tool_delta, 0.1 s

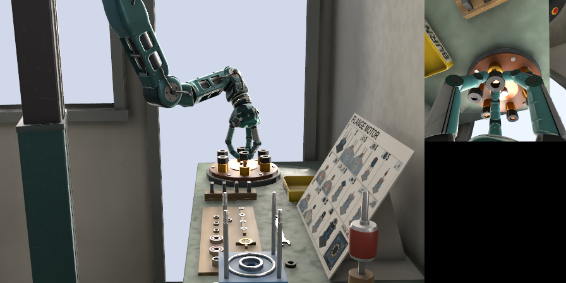R 97 407 1572, 0 100 0, -64 0 77, 28, tips 0 -22 151, 20 11 151, -19 11 151. Camera 505, 0 23 97, 100 2 0

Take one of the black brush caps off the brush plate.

R504479498500500503485t500525487i469482478m529483480
